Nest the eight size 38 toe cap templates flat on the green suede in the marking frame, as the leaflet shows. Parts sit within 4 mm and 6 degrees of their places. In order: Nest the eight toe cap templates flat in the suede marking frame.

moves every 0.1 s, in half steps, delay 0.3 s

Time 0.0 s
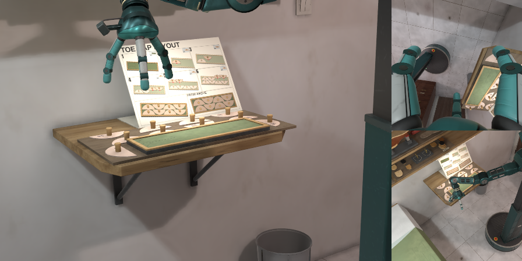C515 R462547557500600500478500598148t500416653i573542653m427542653e523501577

hold
B501500503
B502500511
B504500522
R500500498 B507500533
B510500543
B511501552
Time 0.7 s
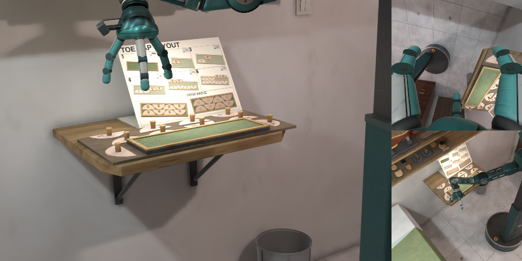C515 R462546555500600500476500597148t500416653i573542653m427542653e523501576

R500500500 B513501560
B514501566
B515501571
B516501575
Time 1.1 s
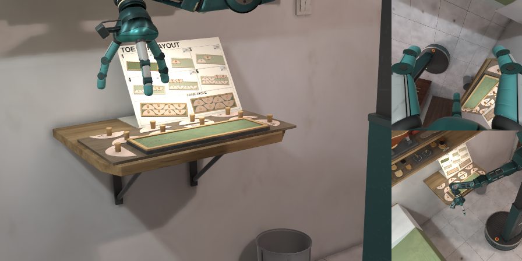C515 R462547541500600500465500594148t500416653i573542653m427542653e520501569

B517501578
R500500500 B517501579
B517501579
B517501577
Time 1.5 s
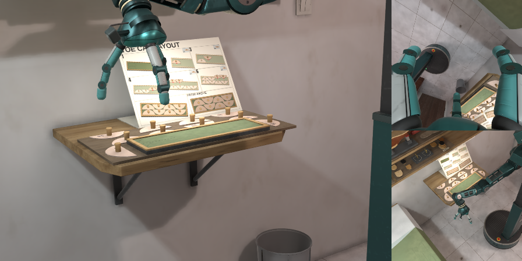C515 R469547513500600500444500583148t500416653i573542653m427542653e518501556

B516501573
B514501568
B513501562
B512501554
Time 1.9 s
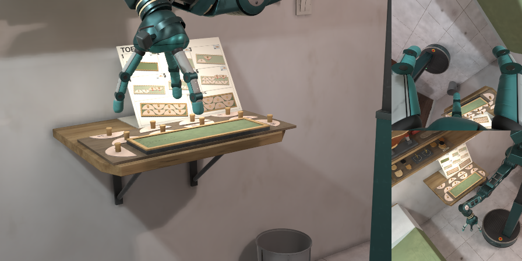C515 R482547488500600500426500567148t500416653i573542653m427542653e520501541

B510501544
R498500502 B507501534
B505501525
B503500515
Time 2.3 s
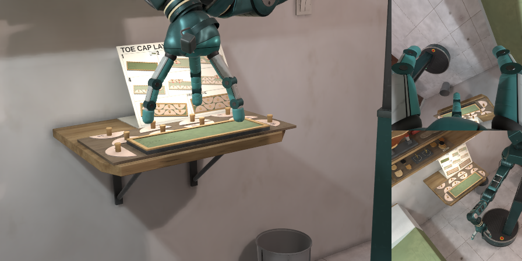C515 R495547471500600500415500553148t500416653i573542653m427542653e523501530

R500498502 B504500507
B514501513
B529501527
R494502503 B542502538
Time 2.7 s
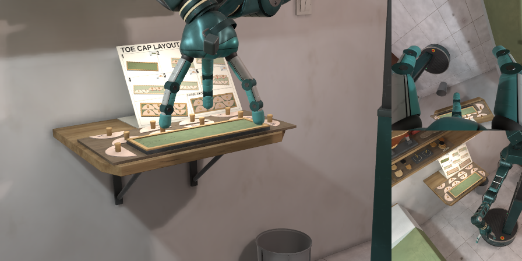C515 R500547466500600500412500547148t500416653i573542653m427542653e525501525

B548502542
B545502540
B535501531
B518501516
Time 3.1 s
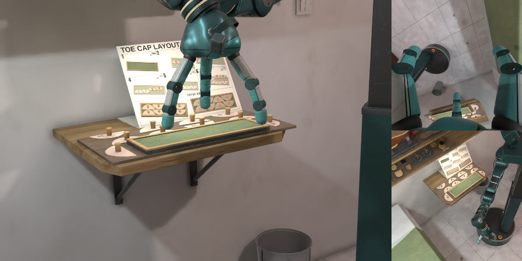C515 R500546464500600500408500539148t500416653i573542653m427542653e520501525

R514498496
hold
hold
hold
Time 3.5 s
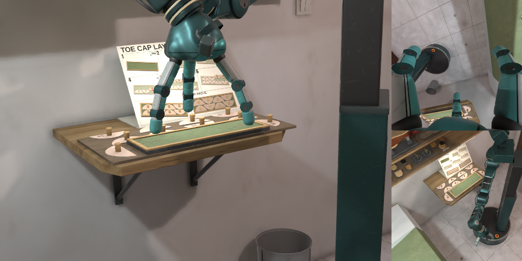C515 R495547463501600500405501532148t500416653i573542653m427542653e511501525

hold
hold
hold
hold
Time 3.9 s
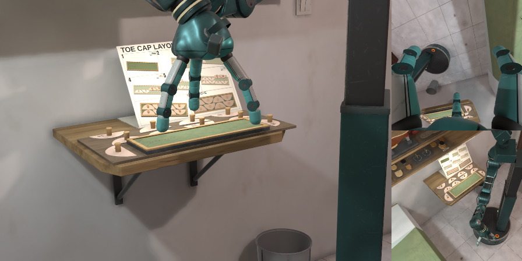C515 R498546462500600500405500532148t500416653i573542653m427542653e512501525

R504498499
Rt500501500i499500500m501500500
R488506504500498500500t500507500i494497500m506497500
R477514509498496502500t500512500i490494500m510494500
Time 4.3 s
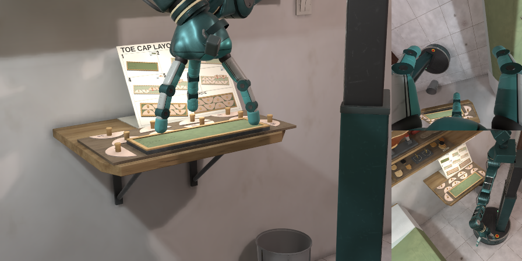C515 R497547462500600500405500532148t500416653i573542653m427542653e512501525

R456526518495492507500t500511500i490494500m510494500
R435540527493488509500t500508500i491495500m509495500
R416548539493484511500t500506500i491495500m509495500
R405554548494482513500t500505500i491495500m509495500
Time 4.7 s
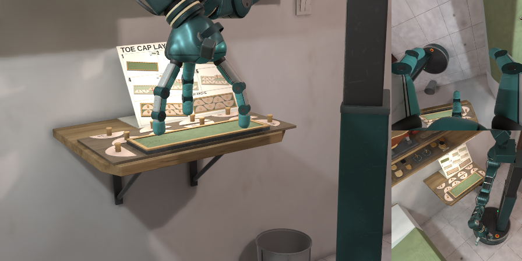C515 R494549463499600499404499529133t500425653i565537653m435537653e511501525

R402556555494480513500t500505500i491495500m509495500
R403556559494478513500t500507500i491495500m509495500
R407552562494476515500t500508500i490494500m510494500
R410548568494474517500t500508500i490494500m510494500
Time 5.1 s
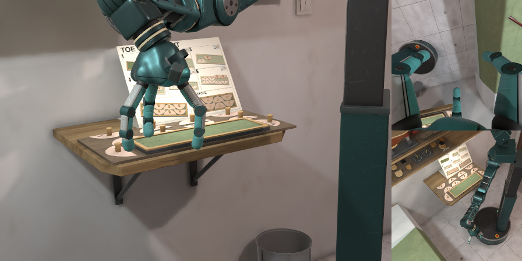C515 R475560472490599493402492518111t500433653i554531653m446531653e504505531

R410544572496474517500t500508500i490494500m510494500
R411540578498472518500t500508500i490494500m510494500
R414534582498472518500t500508500i489494500m511494500
R416534585500470518500t500509500i489494500m511494500
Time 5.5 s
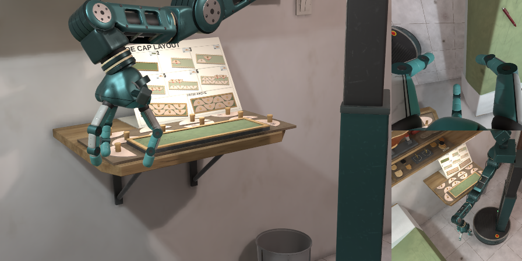C515 R454571487482597486402482500088t500443653i543525653m457525653e496509540

R419528591502468518500t500512500i489494500m511494500
R426524596504468518500t500512500i489493500m511493500
R432520599504468518500t500513500i493496500m505497500
R437518605506466515500t500513499i494497499m506497499
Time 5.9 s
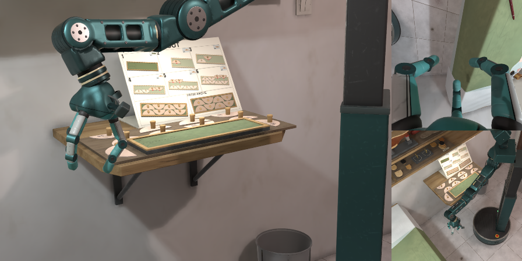C515 R435579505473594480407469478062t500453653i531518653m470518653e489513550

R443514608508466513500t500513499
R450512613510466513500t500504498i492496497m508495497
R460510616511466511500t500500501i499500500m501500500
R469508621513466506500t500503501i500500501m500500501
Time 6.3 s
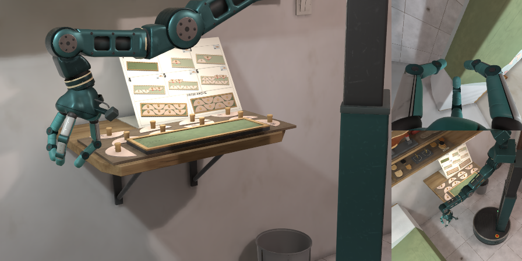C515 R421583528468592476420460455037t500470653i521512653m478513653e485519562

R479506622515466504500t500508498i492495497m508495497
R490506622515466504500t500501500i501500501m500500501
R498504623514466502500t500501500
R506504622514468500500i505503502m495503502
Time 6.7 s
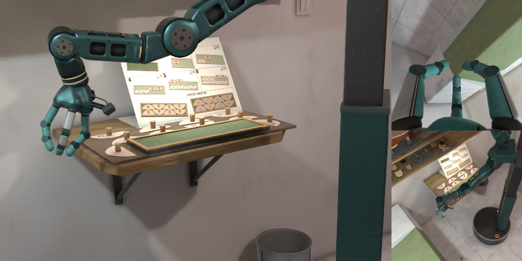C515 R413585554469592475437460433030t500474653i519511652m481511652e483525574

R516506621516468498500
R523508620516468498500
R529508619516466496500
R535508616515464494500
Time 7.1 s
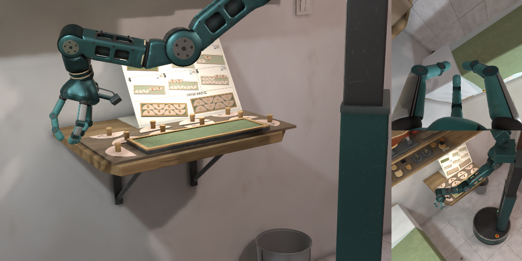C515 R413586581474594477457467416028t500477652i519511653m481511653e485533587

R539512616515462494500
R543514615515462494500
R547516613517460492500
R550518610519458490500
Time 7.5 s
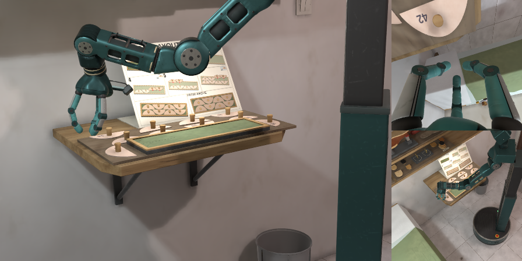C515 R421588607483597482480479404029t500477652i519511653m480511653e491540598

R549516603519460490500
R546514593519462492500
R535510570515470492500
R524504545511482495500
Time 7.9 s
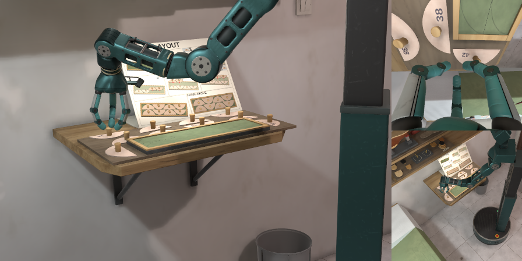C515 R432592632494599490509491401029t500477652i519511653m480511653e499546607

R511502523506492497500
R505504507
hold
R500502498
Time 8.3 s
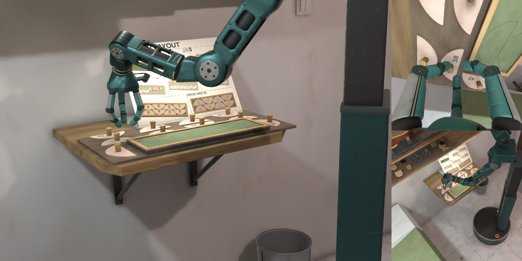C515 R439593646500600499528500404029t500477652i520511653m480511653e505550611

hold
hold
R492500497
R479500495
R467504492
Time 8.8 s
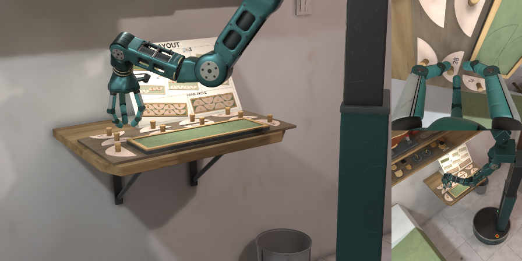C515 R439594646500600500528500404029t500477652i520511653m480511653e506550611

R463508491
R473512493500498500500
R486512498
R496508499
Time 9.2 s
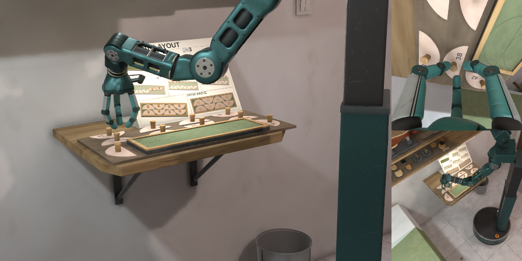C515 R434594645500600499528499404029t500477652i520511653m480511653e502548611

R500504500
hold
R500502500
hold
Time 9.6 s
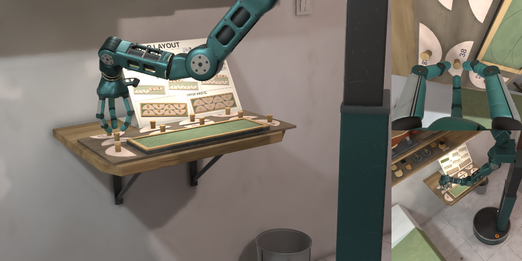C515 R431597644500600499529499404029t500477652i520511653m480511653e499546611

hold
R500512502
R500526502500502500500t500502500i497498500m503498500
R500530502t500504500i495497500m505497500
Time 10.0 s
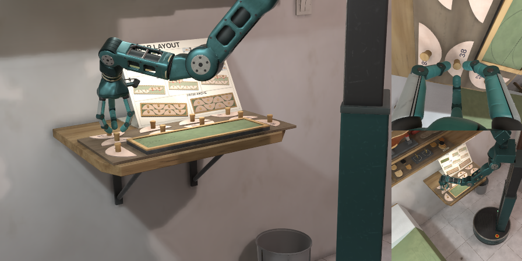C515 R431597644500600499529499404029t500477652i520511653m480511653e499546611

R500524500t500504500
R500514500t500504500i495497499m505497499
Rt500504500i495497499m505497499
Rt500504500i495497500m505497500
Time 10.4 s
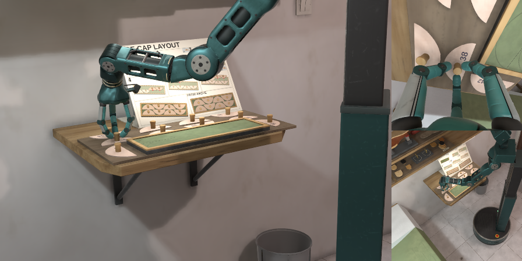C515 R431602644500600499528499404022t500480652i517510653m483510653e499546611

Rt500504500
R500498500t500505498i493496496m507496496
R500492500t500516491i479488485m521488485
R500482500t500525483i469482473m531482473
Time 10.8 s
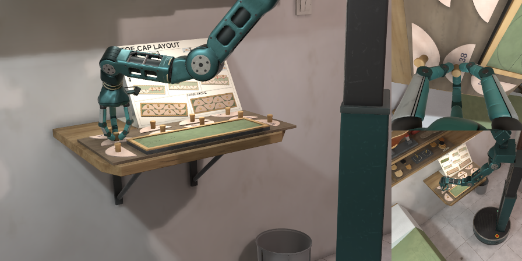C515 R431603644500600500528499404014t500484653i512507653m487507653e500546611

R504466498t500527482i467481471m533481471
R509456495m532482472
R526454487i468482473
R544458478
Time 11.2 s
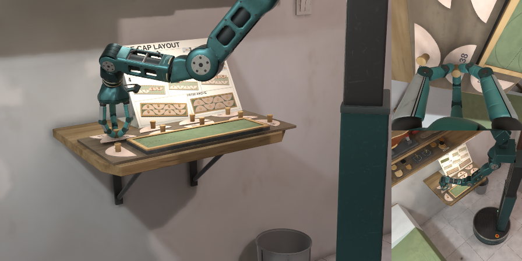C515 R431600644500600499528499404009t500486651i511506651m489506651e500546611

R560474468
R574492462
R585500457500502500500
R591502454
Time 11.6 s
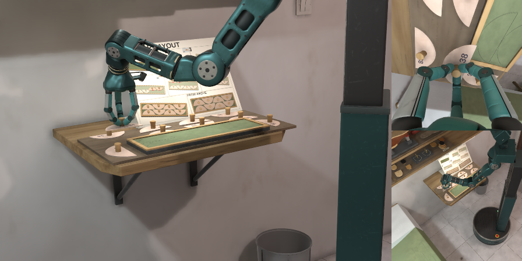C515 R438591641500600500528500404009t500486651i510506651m489506651e504550609

R589506454
R581512457
R559520470
R534528484
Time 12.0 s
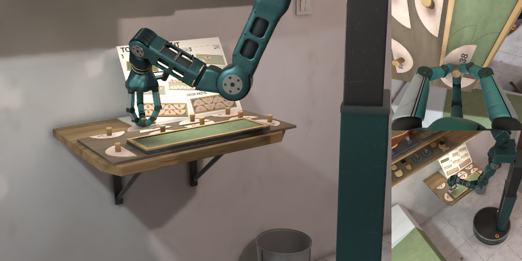C515 R456590631499600500527500404009t500486651i510506651m489506651e519559604

R513530494
R502526498500500498500
R500516500
R500508500
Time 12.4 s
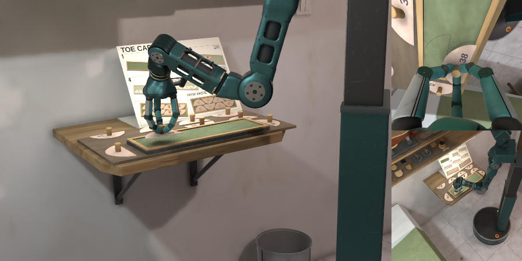C515 R467595625499600500527500404009t500486651i510506651m489506651e532563600

R500504500
R500504500
hold
R500500500
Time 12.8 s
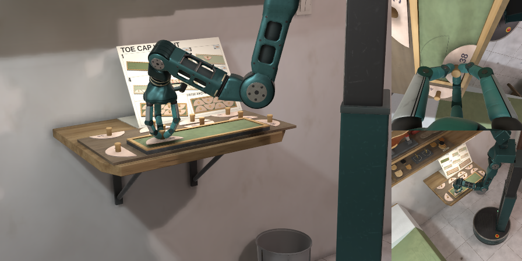C515 R467598625500600500527500404009t500486651i510506651m489506651e533563600

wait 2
R502502498500496500500
R503504496502490500500
R504506498
R502506498t500520488i475485481m525485481
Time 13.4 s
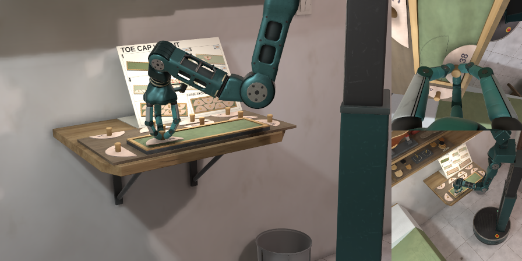C515 R467599625500600500527500404009t500486651i510506651m489506651e534563600

R500506498t500507497i491495495m509495495
R499504496t500499500i501500500m499500500
R502502498t500499500
R502502500t500499500i501501500m499501500
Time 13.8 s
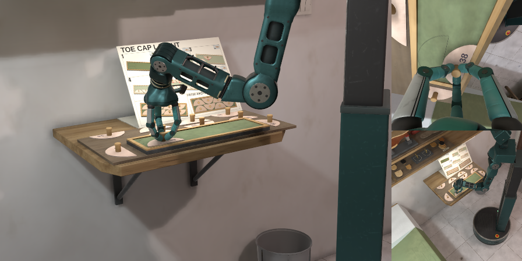C515 R468600625500600501531501405009t500486651i511506651m489506651e535564599

Rt500498499i501501499m499501499
Rt500495500i506503500m495503500
Rt500493500i507504500m493504500
Rt500495501m495503501
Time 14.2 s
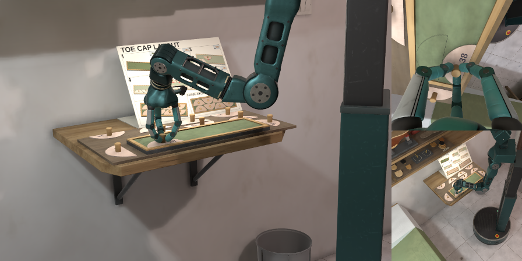C515 R468600624500600501531501405014t500483652i512507652m487507652e535564599

Rt500499501i503502501
R500496500
R500474500
R496452502
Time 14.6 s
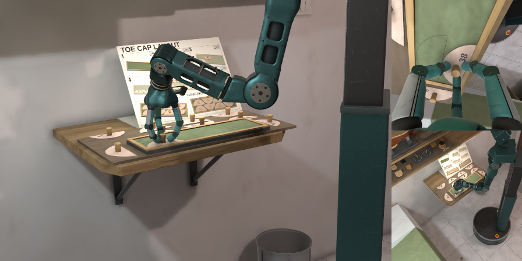C515 R468600624500600501531501405027t500477652i518511652m482511652e536564599

R474456517500498500500
R452474536500496498500
R434490551500494498500
R425498558500492500500
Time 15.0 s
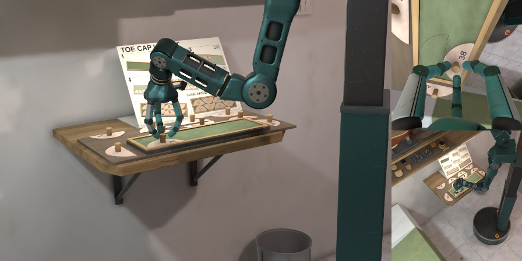C515 R468595624500600501531501405028t500478653i520511653m481511652e534563600

R421500561498492502500
R423498560500494502500
R427498558500494502500
R430500553500494502500
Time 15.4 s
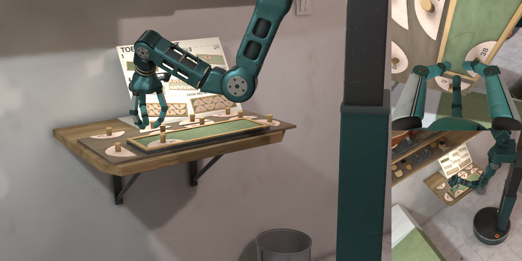C515 R455592634501600500535500406028t500478653i520511653m481511652e520559604

R434500549500494502500
R437500546500494502500
R445502541502494502500
R453506538502496502500
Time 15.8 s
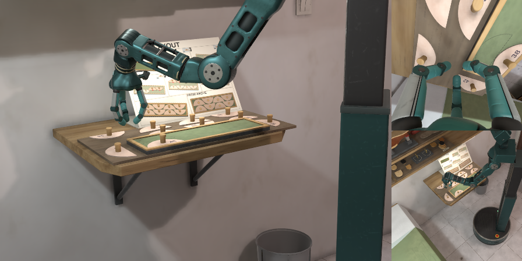C515 R441592646501600499539499408028t500478653i520511653m481511652e506551612

R461514529500496502500
R472520520
R483520512
R493514505
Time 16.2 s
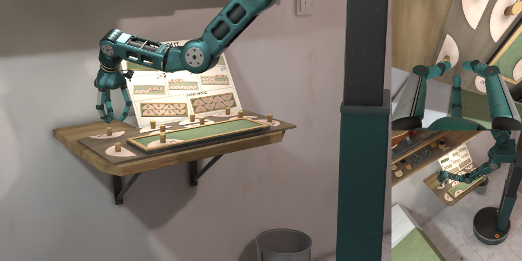C515 R427592657501600500543499410028t500478653i520511653m481511652e496541618

R498508500
R500506500
hold
hold
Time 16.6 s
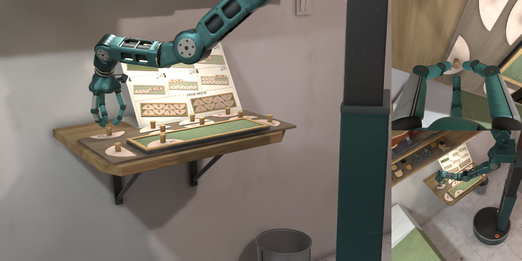C515 R423596660501600499544499410028t500478653i520511653m481511652e492536621

hold
R502514500
R502528502t500504500i497498500m502499500
R502530502t500506500i495497500m504498500
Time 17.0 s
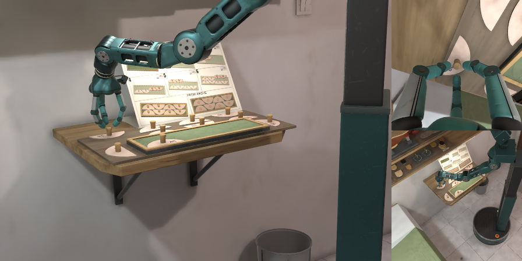C515 R423597660500600500544500410028t500478653i520511653m481511652e492536621

R500524500t500506500m504498500
R500514500t500506500i495497500m504498500
Rt500506500i495497500m504497500
Rt500506500i495497500m504497500
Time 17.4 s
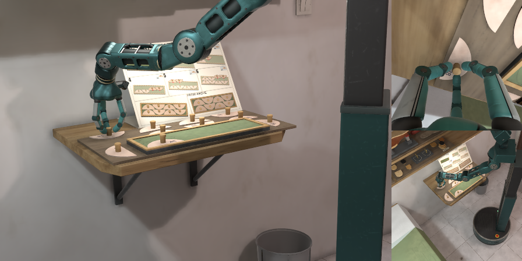C515 R423601660500600500544499410023t500481653i518510653m482510652e492536621

Rt500501500i499499500m502499500
Rt500511494i486492491m514492492
R500492500t500522486i473484479m526485480
R500482500t500529479i465480469m534480470
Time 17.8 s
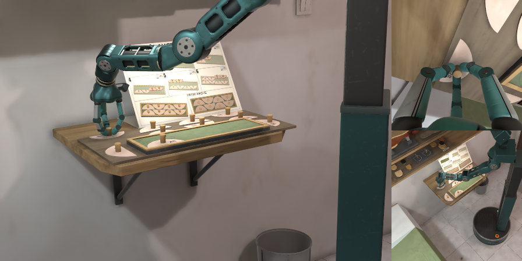C515 R423603660500600500544500410013t500487654i513508654m486508653e491536621

R502472500t500528481i466481471m533481471
R506466497m533481472
R514460496t500526482
R523460493t500521486i472484478m528484479
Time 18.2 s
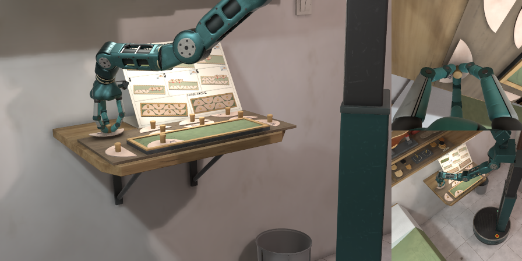C515 R423601660500600500544500410009t500489652i511507652m488507652e492536621

R537470489500498500500t500520488i474485481m526485481
R547482486t500523486i471483477m529483478
R556492483t500525483i468482473m532482474
R562498480t500527482i467481471m533481472
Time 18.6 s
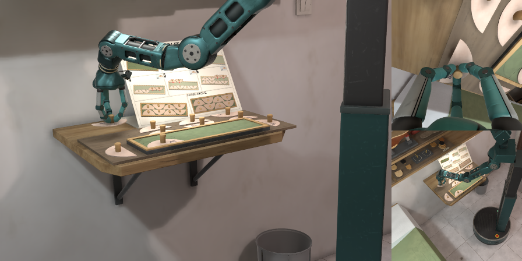C515 R427592659500600500545500410009t500489652i512507652m488507652e495540619

R568500479
R572500479500498498500i467481472
R578502476
R581502473
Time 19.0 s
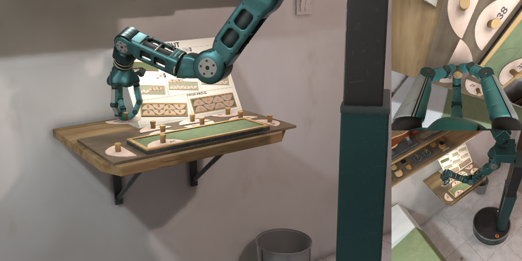C515 R439591655499600500545500411009t500489652i511507652m488507652e505549616

R587500473
R591500472500498500500
R593500472
R591502472498498498500
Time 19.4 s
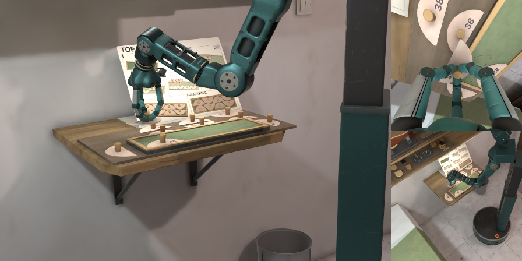C515 R457591649500600500546500411009t500489652i511507652m488507652e519558611

R587506473
R580512476500498498500
R556520483
R531526490
